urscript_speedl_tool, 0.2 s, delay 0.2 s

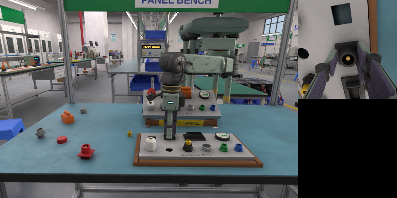R 78 286 620, 0 100 0, 16 0 99, 32. Base. Camera 336, 0 26 97, 100 -1 0

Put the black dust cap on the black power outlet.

speedl(in_tool([0.000, 0.000, -0.030, 0.00, 0.00, 0.00]), a=5)
rq_move(179)
set_base([0.000, 0.000, 0.00])
